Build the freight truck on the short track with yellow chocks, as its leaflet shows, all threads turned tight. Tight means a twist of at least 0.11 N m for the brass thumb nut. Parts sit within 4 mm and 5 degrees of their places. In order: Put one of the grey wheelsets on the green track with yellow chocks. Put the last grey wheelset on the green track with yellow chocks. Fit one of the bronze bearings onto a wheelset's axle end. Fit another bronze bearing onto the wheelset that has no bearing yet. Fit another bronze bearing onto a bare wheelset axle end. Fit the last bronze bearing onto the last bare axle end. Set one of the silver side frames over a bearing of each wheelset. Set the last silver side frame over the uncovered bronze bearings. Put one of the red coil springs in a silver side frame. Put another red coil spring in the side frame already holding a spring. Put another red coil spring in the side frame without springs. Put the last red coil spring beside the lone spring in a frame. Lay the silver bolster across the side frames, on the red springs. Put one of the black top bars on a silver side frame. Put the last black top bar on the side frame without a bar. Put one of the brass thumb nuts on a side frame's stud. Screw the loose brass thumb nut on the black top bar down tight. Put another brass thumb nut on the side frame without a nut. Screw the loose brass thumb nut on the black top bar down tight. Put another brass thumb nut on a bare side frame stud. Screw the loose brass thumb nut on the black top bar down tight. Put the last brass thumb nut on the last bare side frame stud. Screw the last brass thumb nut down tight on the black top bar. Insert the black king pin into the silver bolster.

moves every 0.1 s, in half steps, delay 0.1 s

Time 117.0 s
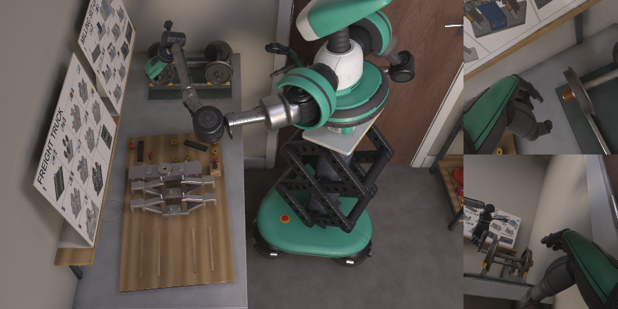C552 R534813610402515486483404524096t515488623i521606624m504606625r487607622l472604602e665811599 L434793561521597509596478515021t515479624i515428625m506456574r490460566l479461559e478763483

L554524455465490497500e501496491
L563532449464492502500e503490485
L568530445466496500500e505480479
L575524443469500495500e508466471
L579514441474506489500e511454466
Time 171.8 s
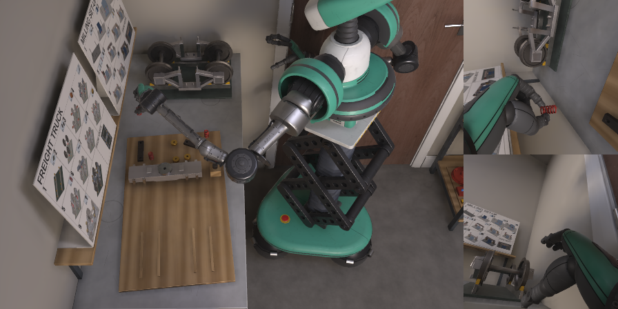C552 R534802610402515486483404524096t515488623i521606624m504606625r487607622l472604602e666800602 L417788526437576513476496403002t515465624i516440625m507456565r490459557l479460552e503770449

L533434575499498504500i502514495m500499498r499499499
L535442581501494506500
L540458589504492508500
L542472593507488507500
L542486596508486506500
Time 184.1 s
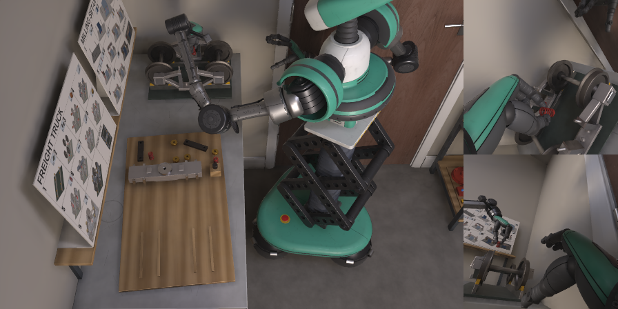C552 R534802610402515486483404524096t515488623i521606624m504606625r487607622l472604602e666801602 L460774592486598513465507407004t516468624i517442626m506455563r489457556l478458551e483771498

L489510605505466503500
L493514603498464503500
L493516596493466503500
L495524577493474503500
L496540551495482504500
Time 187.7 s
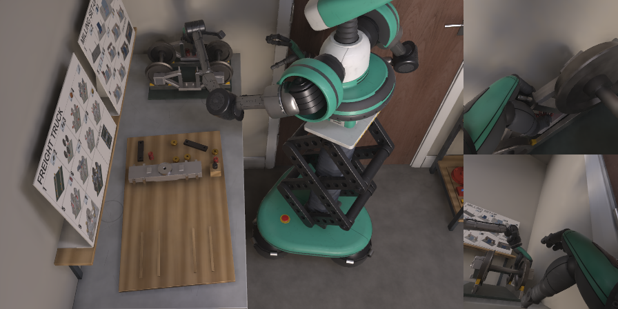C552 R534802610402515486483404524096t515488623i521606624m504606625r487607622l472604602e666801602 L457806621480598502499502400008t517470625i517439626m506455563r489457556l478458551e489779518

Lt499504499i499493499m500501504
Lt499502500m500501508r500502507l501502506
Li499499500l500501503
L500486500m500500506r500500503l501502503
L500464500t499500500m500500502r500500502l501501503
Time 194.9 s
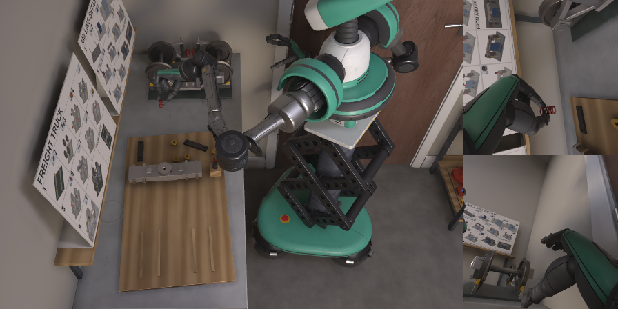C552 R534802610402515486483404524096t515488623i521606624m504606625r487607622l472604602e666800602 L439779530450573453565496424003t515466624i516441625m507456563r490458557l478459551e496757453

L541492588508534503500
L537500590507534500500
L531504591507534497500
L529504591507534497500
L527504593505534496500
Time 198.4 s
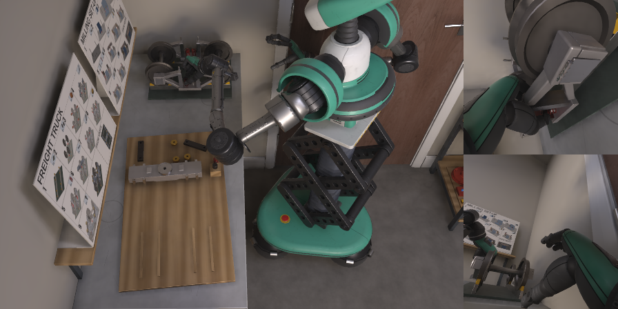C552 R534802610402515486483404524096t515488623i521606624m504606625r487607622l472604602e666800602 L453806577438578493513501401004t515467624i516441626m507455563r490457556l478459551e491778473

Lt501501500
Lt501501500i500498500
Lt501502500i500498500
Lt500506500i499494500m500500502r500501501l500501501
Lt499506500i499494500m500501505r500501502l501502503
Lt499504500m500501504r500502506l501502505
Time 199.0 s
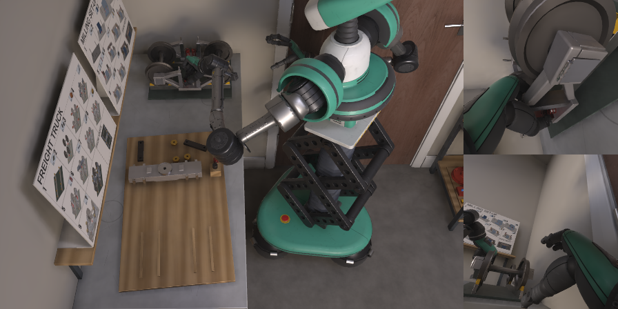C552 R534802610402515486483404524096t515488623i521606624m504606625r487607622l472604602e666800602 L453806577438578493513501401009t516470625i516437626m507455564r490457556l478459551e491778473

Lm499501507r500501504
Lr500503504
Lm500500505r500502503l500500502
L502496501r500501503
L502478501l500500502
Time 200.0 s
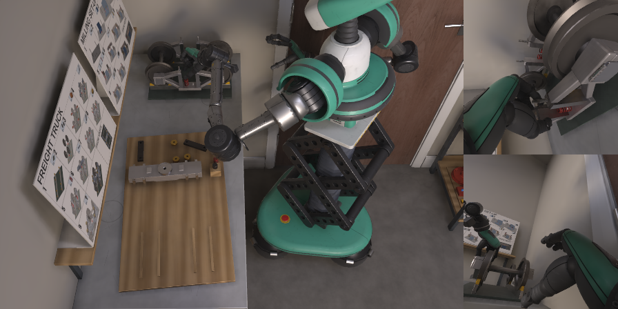C552 R534802610402515486483404524096t515488623i521606624m504606625r487607622l472604602e666800602 L453793577438578493512501401015t515474625i515432626m507457574r490460566l478461559e488774475

L500454500
L500468500
L500484500
hold
L500500500
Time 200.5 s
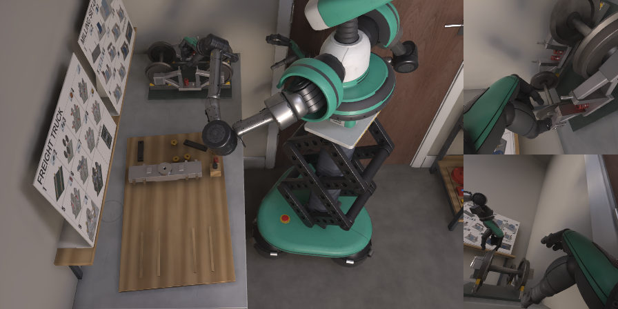C552 R534802610402515486483404524096t515488623i521606624m504606625r487607622l472604602e666800602 L453784577438578493512501401015t515474625i515432626m507457574r490460566l478461559e487772477

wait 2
L498500503 B499499501
L494500505 B497498502
L491498509500502500500 B495498504
L491498513 B494497505
L485498514500502500500 B492495506
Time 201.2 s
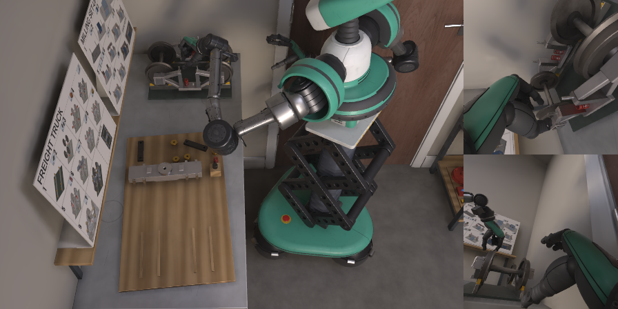C552 R535802609402515485482404524096t515488623i521606624m504606625r487607622l472604602e667800602 L452784577438578493513501401015t515474625i515432626m507457574r490460566l478461559e489773477

L483500517500504500500 B490494508
L481498521 B489493509
L479498522502504501500 B488493510
L477498523500504500500 B488493511
L477498523500504500500 B487492511
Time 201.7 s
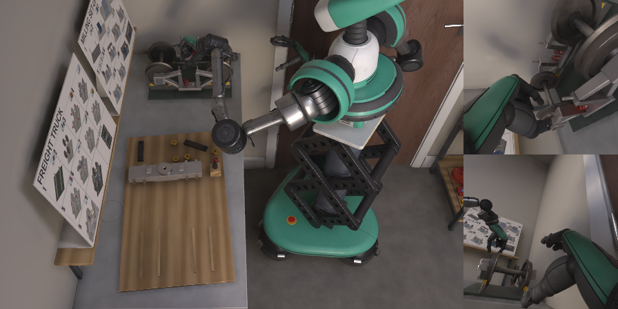C552 R540802607403514482482404523096t515488623i521606624m504606625r487607622l472604602e672800604 L453784578438578493513501401015t515474625i515432626m507457574r490460566l478461559e497773479

L475500524500506500500 B486492511
L477500525 B487492511
L477498523500504503500 B487492511
L477500523502504501500 B488493510
L479500519500504500500 B489494509
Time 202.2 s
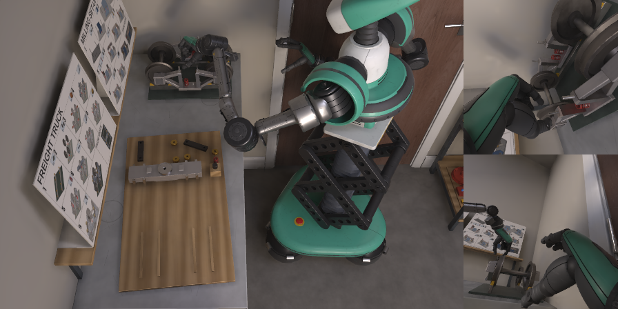C552 R545802604404515478481404522096t515488623i521606624m504606625r487607622l472604602e677800607 L452785577438578492513501401015t515474625i515432626m507457574r490460566l478461559e506773481

L480498518500504500500 B490494508
L484500516 B491495507
L489500512502502501500 B493496506
L491500509 B494496505
L493500507500502500500 B496497503
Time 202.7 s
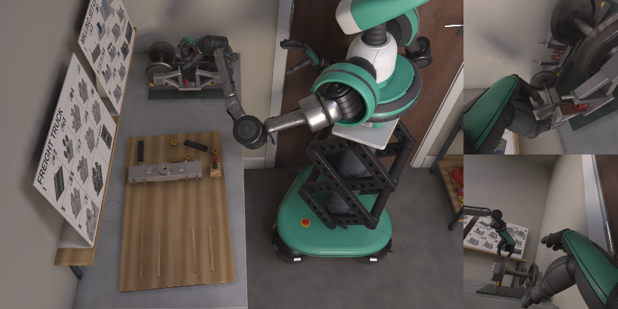C552 R549802602404514475480404522096t515488623i521606624m504606625r487607622l472604602e681800608 L452784577438578493513501401015t515474625i515432626m507457574r490460566l478461559e512773482

hold
hold
hold
hold
hold
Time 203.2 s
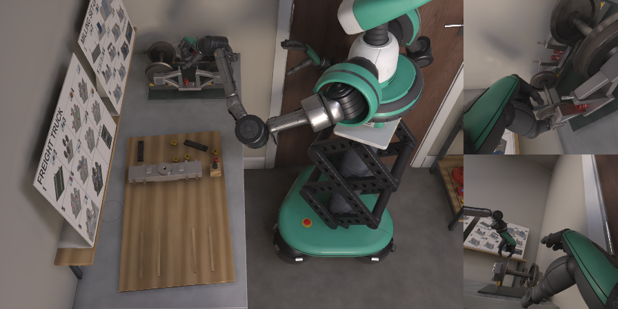C552 R549802602404515475480404522096t515488623i521606624m504606625r487607622l472604602e681800608 L452784578438578493513501401015t515474625i515432626m507457574r490460566l478461559e512772483

L508502481498508499500
L514506459496518495500
L519510438494526491500
L523514426494530488500
L525514420494532488500
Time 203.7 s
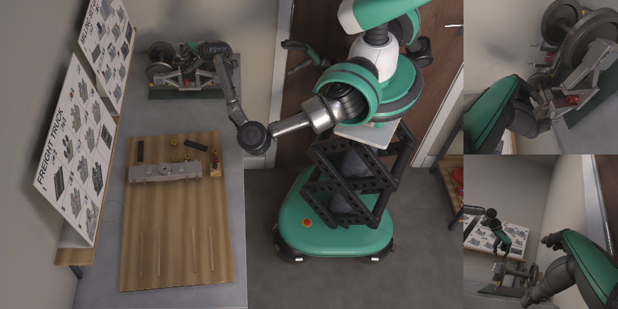C552 R549802602404515475480404522096t515488623i521606624m504606625r487607622l472604602e681800608 L456786568440580499498498400015t515474625i515432626m507457574r490460566l478461559e515771470

L526514418492534487500
L526514418492536487500
L525514420492536487500
L525516420492534487500
L526514418492534487500
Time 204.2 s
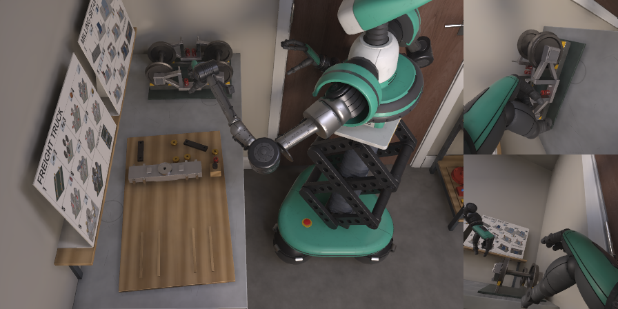C552 R549802602404514475480404521096t515488623i521606624m504606625r487607622l472604602e681800608 L463790546451586512466493406015t515474625i515432626m507457574r490460566l478461559e522766452

L526514418492534487500
L526514418492534487500
L525514420492536487500
L525514420492536487500
L525516420492534487500
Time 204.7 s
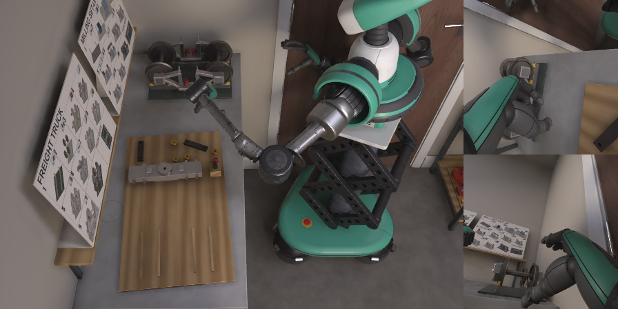C552 R549802602404514475480404521096t515488623i521606624m504606625r487607622l472604602e681800608 L471794525465592520437493423015t515474625i515432626m507457574r490460566l478461559e529760442

L525516420492534487500
L525516420490536486500
L525514420490536486500
L525516420492534487500
L525516422491534489500
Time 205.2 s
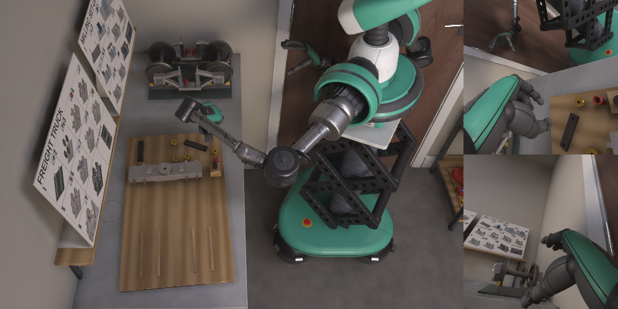C552 R549802602404515475480404521096t515488623i521606624m504606625r487607622l472604602e681800608 L478798503482596522415496447015t515474625i515432626m507457574r490460566l478461559e532756438

L523524433493530490500
L517532448494522491500
L510536468495514494500
L504530488
L501518498
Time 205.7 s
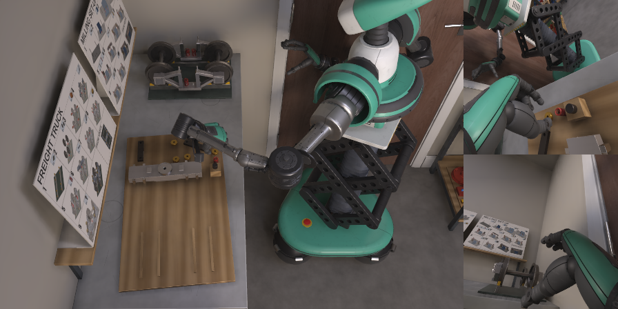C552 R549802602404515475480404521096t515488623i521606624m504606625r487607622l472604602e681800608 L483806489493598520406501466015t515474625i515432626m507457574r490460566l478461559e533756437

L501506498
hold
hold
L500514500
L502528501
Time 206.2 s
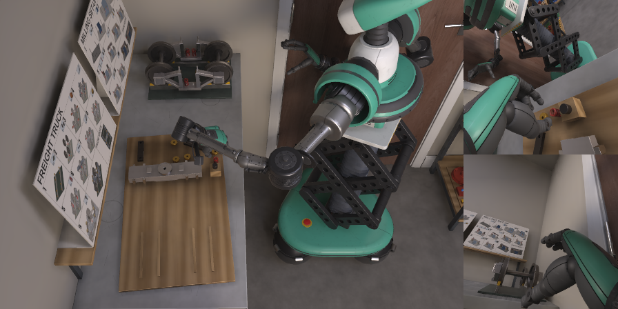C552 R549802602404515475480404521096t515488623i521606624m504606625r487607622l472604602e681800608 L483808489493598520406500466015t515474625i515432626m507457574r490460566l478461559e533757437

L502530501
L500524500
L500520500
L500514500
L500506500
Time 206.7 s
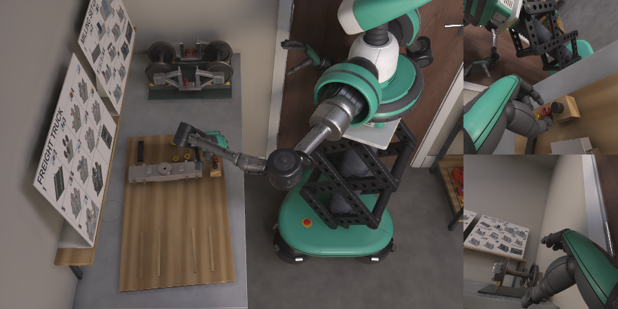C552 R549802602404515475480404521096t515488623i521606624m504606625r487607622l472604602e681800608 L483815489494598520406501466015t515474625i515432626m507457574r490460566l478461559e533758437

hold
L500500500
hold
Lt499497500i500505500
Lt500494500i501507500
Li501508500
Lt500495500i501508500
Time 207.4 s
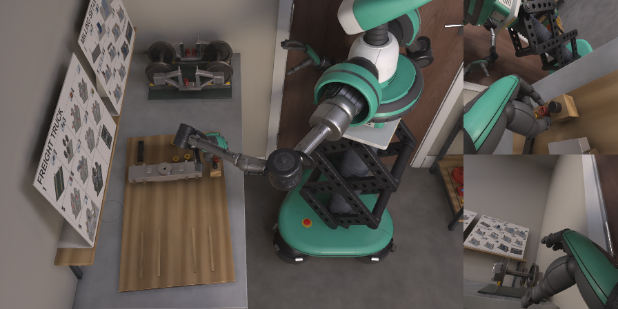C552 R549802602404515475480404521096t515488623i521606624m504606625r487607622l472604602e681800608 L483815489493598520406501466010t515472625i515436626m507457574r490460566l478461559e533758437

Lt500495500i501507500
Lt500499500i500504499
Lt500493498i501508497m500500499r500500499l501500499
Lt501487495i502514494m500500497r500500497l501500497
L499496502t502482494i503516494
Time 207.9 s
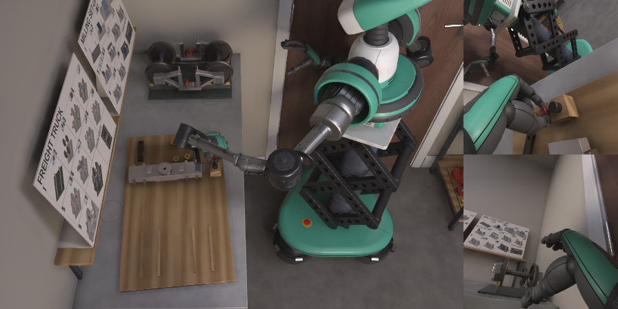C552 R549802602404515475480404521096t515488623i521606624m504606625r487607622l472604602e681800608 L483815489493598520406501466004t515469625i516442626m507457573r490460566l479461559e533758437

L499480504m500500497r500500497l501500497
L496462512500496500500i503516494m500500497r500500497l501500498
L490460535500486500500m500500497l500500498
L486466558501476498500m500500497r500500497l500500498e484510516
L480468577501470498500e478516524
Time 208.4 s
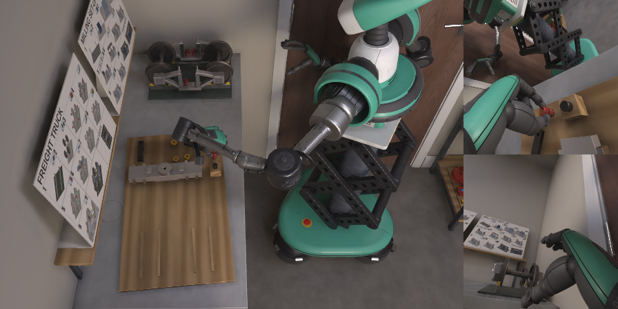C552 R549802602404514475480404521096t515488623i521606624m504606625r487607622l472604602e681800608 L482809493492598519408500462003t515468624i517442626m507457569r491460561l479461555e532759438

L476468586500466500500m500500497r499500497l500499498
L476468589500464500500
L478468590502464501500m500500497r500499498l500499498
L477468591502464501500
L475468590502464501500
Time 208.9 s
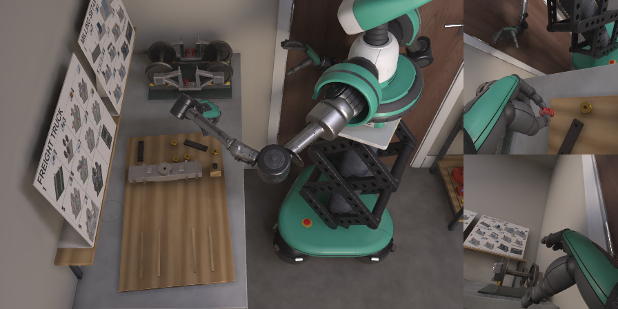C552 R549802602404515475480404521096t515488623i521606624m504606625r487607622l472604602e681800608 L475799518487598516426501433003t515468624i517442626m507457564r490460558l479460552e524765449

L476468589502464501500m500499499r499499499l500499499
L476468589502464501500
L475468590502464501500
L475468590502464501500m500499499r500498499l500499500
L475468590502464501500
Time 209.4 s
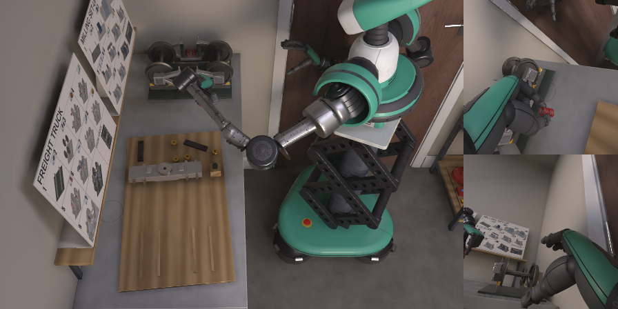C552 R549802602404515475480404521096t515488623i521606624m504606625r487607622l472604602e681800608 L468791543483598511453501412003t515468624i517442626m507456563r490459556l478459551e516768463

L475468590502464501500e475490556
L475468590502464501500
L475470588502464501500
L477472584502466501500
L477478577502470501500
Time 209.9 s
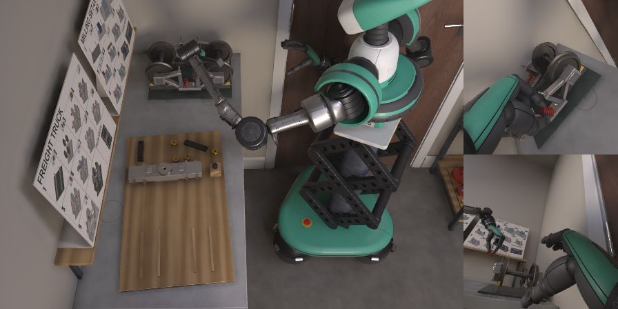C552 R549802602404515475480404522096t515488623i521606624m504606625r487607622l472604602e681800608 L462782567481598505484502401004t515468624i517442626m507455562r490457556l478458551e510764481

L483504554500478503500
L490532532500486503500t503484495
L495552511
L497556500
L500550500
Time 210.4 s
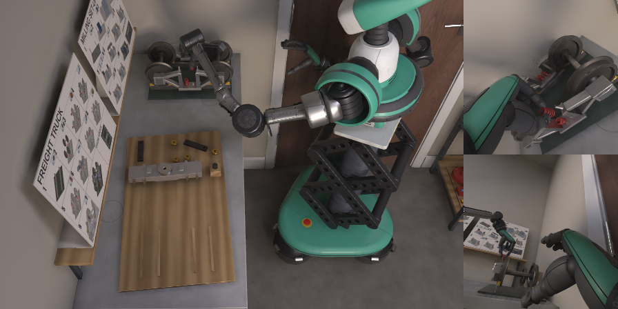C552 R549802602404515475480404522096t515488623i521606624m504606625r487607622l472604602e681800608 L459786578480598502499502400004t516468624i517442626m507455562r490457556l478458551e510766487

L500540500
L500534500
L500534500
L498530499
L501524498
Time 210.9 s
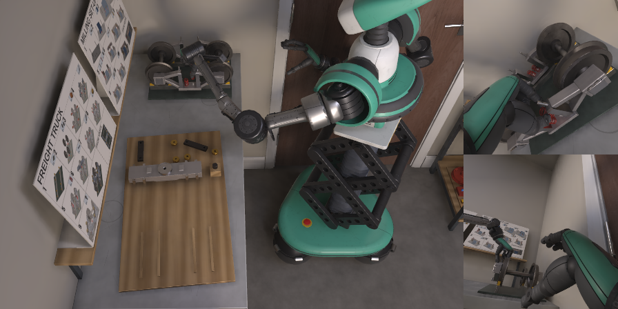C552 R549802602404515475480404522096t515488623i521606624m504606625r487607622l472604602e681800608 L459798578480598502499502400004t516468624i517442626m507455562r490457556l478458551e511771486

L501514498
hold
hold
hold
L500502500
L500506500500498500500
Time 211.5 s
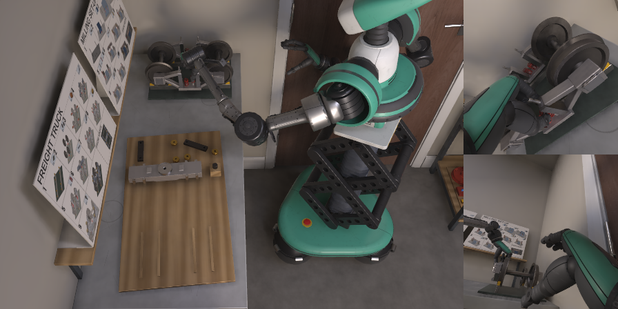C552 R549802602404515475480404521096t515488623i521606624m504606625r487607622l472604602e681800608 L459802577480598502499502400004t516468624i517442626m507455562r490457556l478458551e512772485

L500510500
L500510500
L500512500
L502512501
L500510500
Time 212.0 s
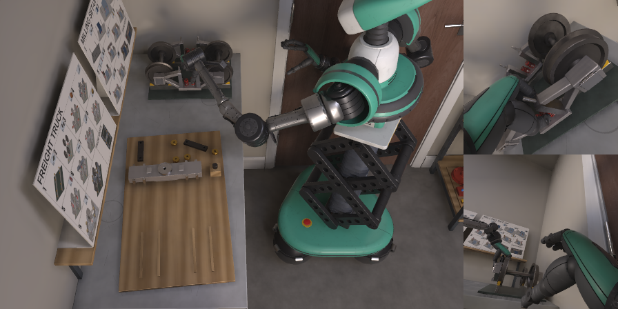C552 R549802602404515475480404521096t515488623i521606624m504606625r487607622l472604602e681800608 L459804578480598502500502400004t516468624i517442626m507455562r490457556l478458551e512773485

L500508500
hold
hold
hold
Lt501492498i500508498
Lt499500500i500501500
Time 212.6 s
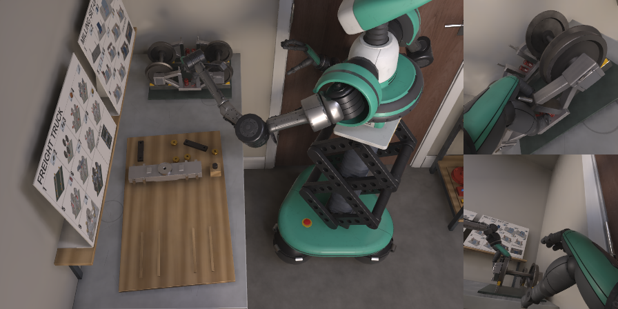C552 R549802602404515475480404522096t515488623i521606624m504606625r487607622l472604602e681800608 L459806578480598502500502400004t516468624i517442626m507455562r490457556l478458551e513774485

Lt500501500i500499500
Lt500502500i501499500
Lt500502500i500498500
Lt500502500i500498500
Lt500506500i499492499m500501504r500501504l501502502
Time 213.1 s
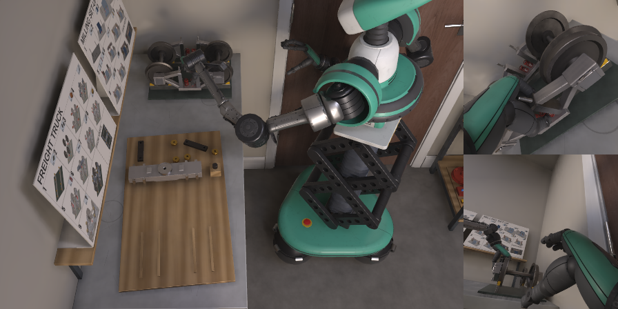C552 R549802602404515475480404522096t515488623i521606624m504606625r487607622l472604602e681800608 L459806578480598502500502400008t516470625i517440626m507455562r490457556l478458551e513774485

Lt500504500l500501503
Lt499502500m500501508r500502507l501502506
Li499498500m500501507r500500504l500501504
L500488500m499500506r500499503
L501464498m499500502r500500502l500500502e492482497
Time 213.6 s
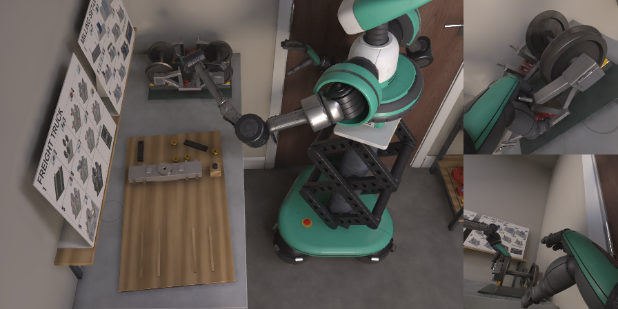C552 R549802602404515475480404522096t515488623i521606624m504606625r487607622l472604602e681800608 L459806578480598502500502400015t515474625i516432626m507457571r490459563l478460557e512774485

L501444498m500500502e490474497
L500434500m500500502
L500430500r500501501l501500501
L500430500
L497442483500500503500r500501501
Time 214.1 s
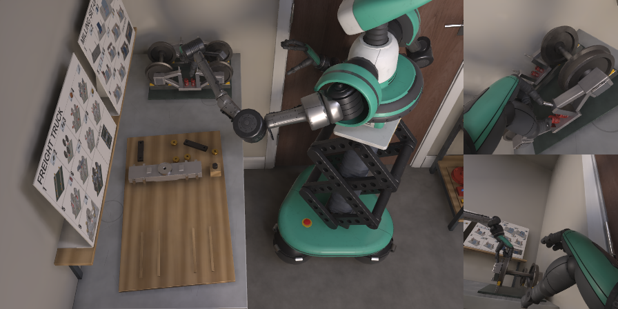C552 R549802602404515475480404522096t515488623i521606624m504606625r487607622l472604602e681800608 L458791577480598502500502400015t515474625i515432626m506457574r490459565l478460558e510768486

L487462452500500507500r500500501l500501501
L480482425498500506500r500500501
L478494406498500499500
L478498399499500494500
L477502398499500494500
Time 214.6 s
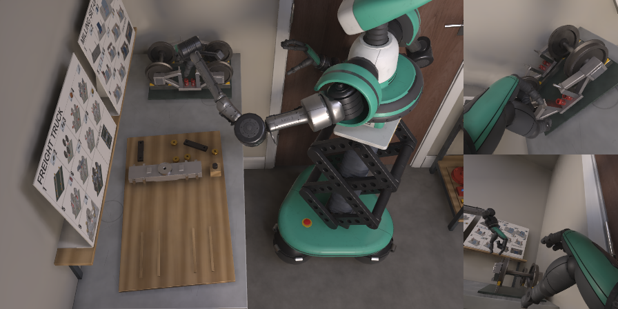C552 R549802602404515475480404521096t515488623i521606624m504606625r487607622l472604602e681800608 L454782560477597502500502400015t515474625i515432626m506457574r490460566l479461560e512765473

L476502399497500493500e517486446
L477500398499498492500
L478498399499498492500
L481502398499498492500
L480502397499496492500
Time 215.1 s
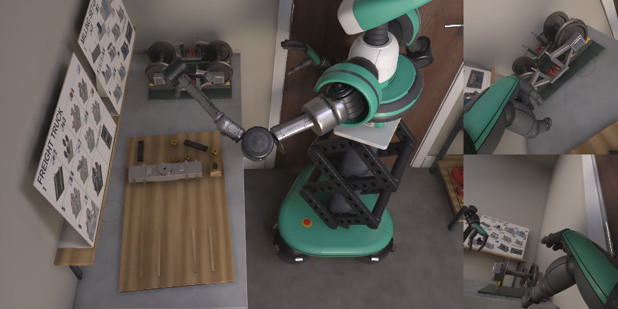C552 R549802602404515475480404521096t515488623i521606624m504606625r487607622l472604602e681800608 L448783535483599501500501400015t515474625i515432626m506457574r490460566l479461560e515762462

L480500397500494490500
L481504398500494490500
L481506398500496490500
L484514398499496492500
L489524401499494492500
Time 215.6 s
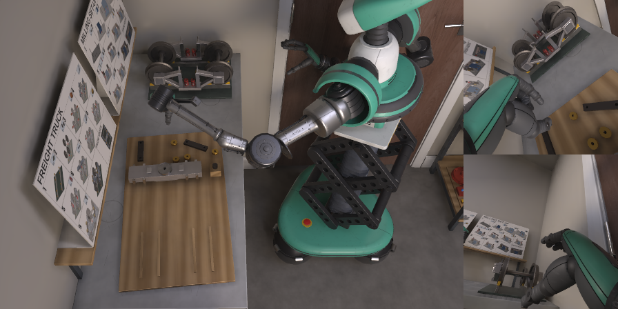C552 R549802602404515475480404521096t515488623i521606624m504606625r487607622l472604602e681800608 L443784504492600501505501400015t515474625i515432626m506457574r490460566l479461560e520759453

L491536405499494492500
L493544409500496490500
L497550422500496493500
L499552443499498494500
L499548463
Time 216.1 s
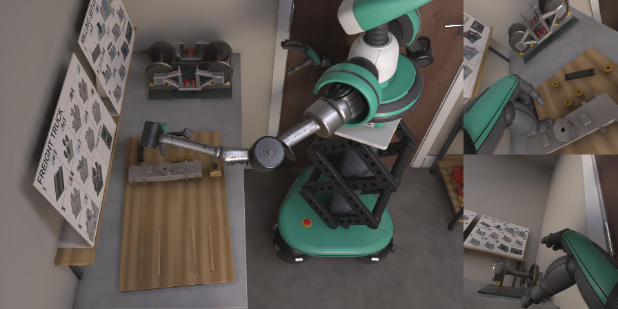C552 R549802602404515475480404521096t515488623i521606624m504606625r487607622l472604602e681800608 L441795480499600501510501400015t515474625i515432626m506457574r490460566l479461560e521760451

L499538484
L501522496
L500510500
L500500500500498500500e501494496
hold
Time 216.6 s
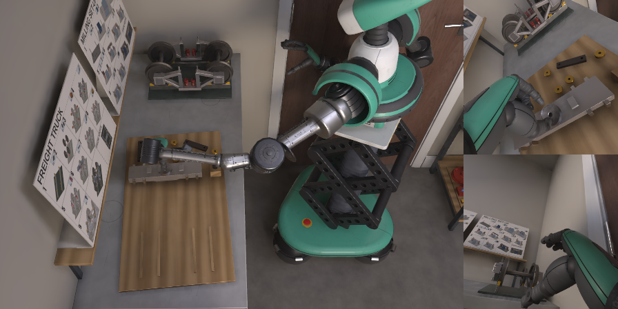C552 R549802602404515475480404521096t515488623i521606624m504606625r487607622l472604602e681800608 L441803476500600501510500400015t515474625i515432626m506457574r490460566l479461560e521761451

hold
hold
Lt500501500i500499500m500500501
Lt500509501i500489501m500499511r500501505l501500501
Lt500522502i502477502m499490532r499499525l501502514
Lt500532500i502472500m497462547r496473550l499490538
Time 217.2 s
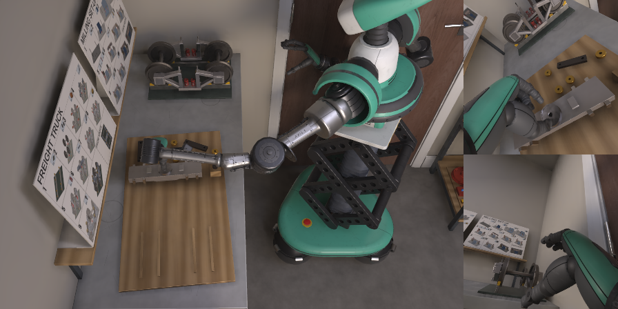C552 R549802602404515475480404521096t515488623i521606624m504606625r487607622l472604602e681800608 L441802476501600501511501401030t515483626i516420627m506456588r490462575l479463563e522761451

Lt500529497i503478498m497441537r497443549l493458546
Li504485496m499448517r499442528l491438528
Lm500473503r500459505l495449506
Lm501490499r501484498l499472494
Li501496499r500492499l501490495
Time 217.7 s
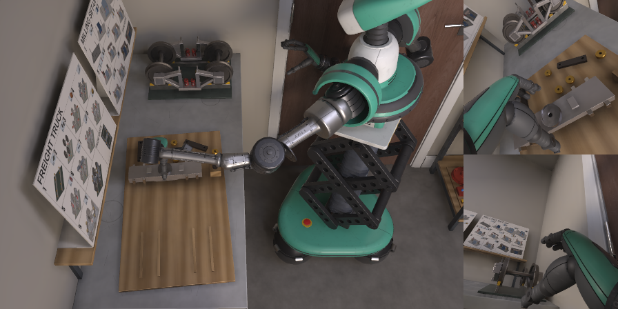C552 R549802602404515475480404521096t515488623i521606624m504606625r487607622l472604602e681800608 L441802476501600501511501401096t515512623i520398625m504395626r487397622l472400605e522761451

L500510500t500495501i501503500m500506499r500505499l501507503
L501526498t500489501i500509500m500512500r500511500l500511505
L501534498499502502500t500486501i500510500m500513500l500510504
L500532500t500487500i500506498m500513500r500511500
L500528500500500500500t500495500i500507499m500505500r500504500l500501500
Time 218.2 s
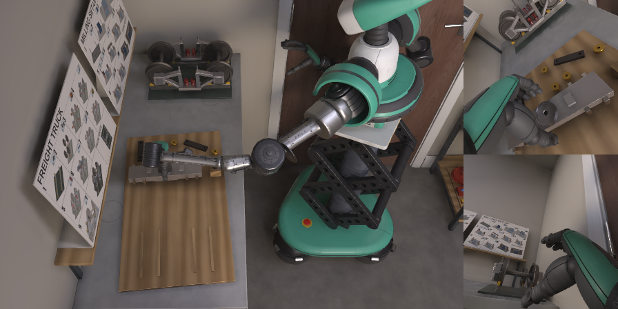C552 R549802602404515475480404521096t515488623i521606624m504606625r487607622l472604602e681800608 L441809476500600500510500400074t515498624i521408625m504409625r488408622l473413610e522763451

L500526500t500495500i500505500m500505500r500504500
L500522500t500496500i500502500m500501500r500503500
L500518500t500490500i500502500m500502500
L500512500t500499500
Li500501500l498495498
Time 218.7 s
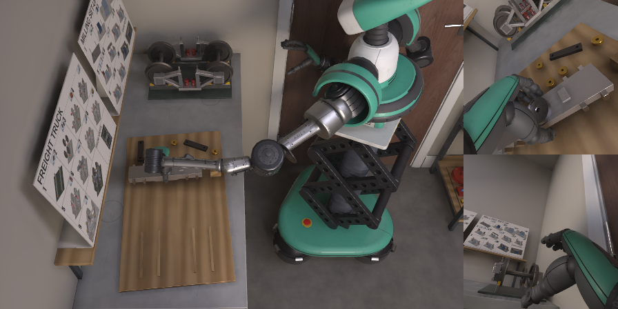C552 R549802602404515475480404521096t515488623i521606624m504606625r487607622l472604602e681800608 L441815476500600500510500401061t515489624i521414625m504413625r488413622l474415610e522765452

hold
Ll499496499
hold
Lt500495500i500505500m500505500r500505500l500501499
hold
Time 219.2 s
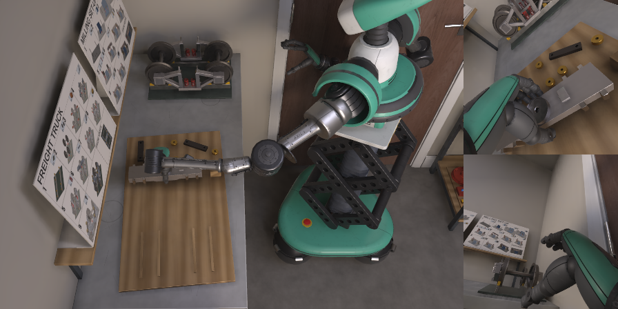C552 R549802602404515475480404521096t515488623i521606624m504606625r487607622l472604602e681800608 L441815476500600500510500400062t515492624i521415625m504414625r488414622l473412610e522765452

Lt500495500i500505500m500505500r500505500l500503500
Lt500496500i500505500m500505500r500505500l500505500
Lt500496500i500505500m500505500r500505500l500505500
Lt500496500i500505500m500505500r500505500l500504500
Lt500496500i500501500m500505500r500505500l500504500
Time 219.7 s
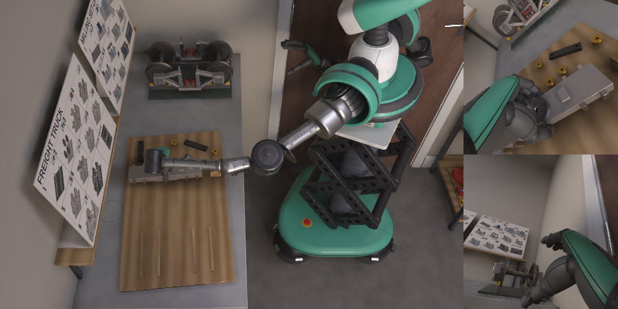C552 R549802602404515475480404522096t515488623i521606624m504606625r487607622l472604602e681800608 L441815476500600500510500400048t515486624i521422625m504422625r488423622l473419609e522765452

Lt500495500i500503500m500501500r500502500l500506500
Lt501480497i500510499m500504499r500503499
Lt503467491i500517497m500507498r500505499
L500490500t503463489i500519496m500509497
L500470500t503463488i500521495m500512497l500502500
L501452506500498500500
